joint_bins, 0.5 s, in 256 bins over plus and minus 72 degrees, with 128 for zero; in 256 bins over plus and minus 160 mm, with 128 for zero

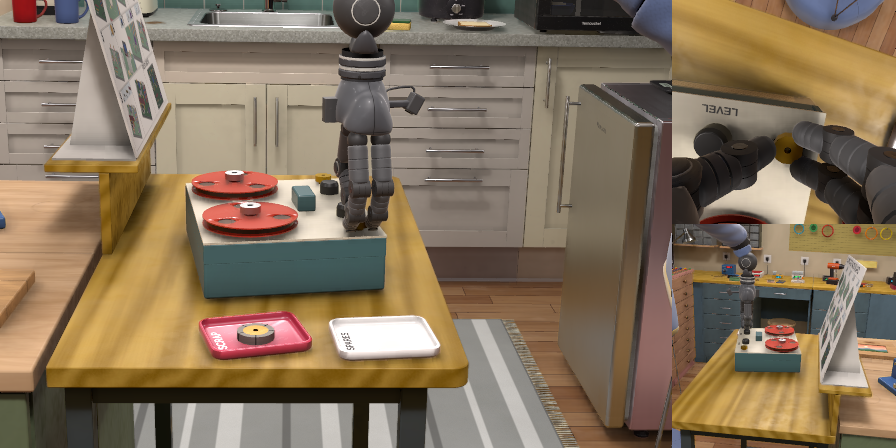R joints 125 16 -109 120 -66 25 77, 585 56 104, 0 0 -100, -46 89 0, 11, tips 0 -18 176, 15 16 178, -15 16 178. Torso joints 546. Base. Camera 355 1443 512, 18 -94 -29, -98 -19 2

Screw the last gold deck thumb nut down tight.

123 129 134 128 121 126 220 0 128 128 128 128 128 128 128 128 128 128 128 128 128
